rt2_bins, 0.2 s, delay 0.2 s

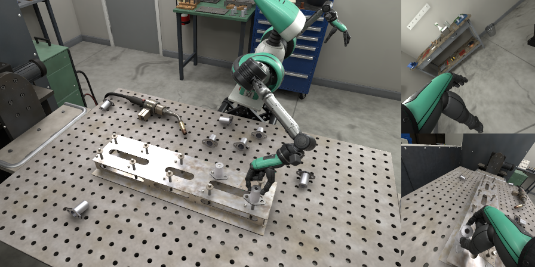R 193 -784 169, -1 -38 -93, -100 -1 2, 16, tips 16 25 124, 16 67 125, 6 45 63, -10 43 56, -22 41 51. L 367 469 226, 0 0 -100, -100 0 0, 96, tips 15 12 123, 21 -106 124, 4 -106 125, -13 -107 122, -28 -104 102. Base. Camera 254 -1409 916, -30 71 -64, 92 39 0

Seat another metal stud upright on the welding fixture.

0 128 128 117 128 128 128 253 128 128 128 128 128 128 128 128 128 128 128 128 128 128 128 128 128 128 128 128 128 0 128 128 128 128 128 128 128 128 128 128 128 128 128 128 128 128 128 128
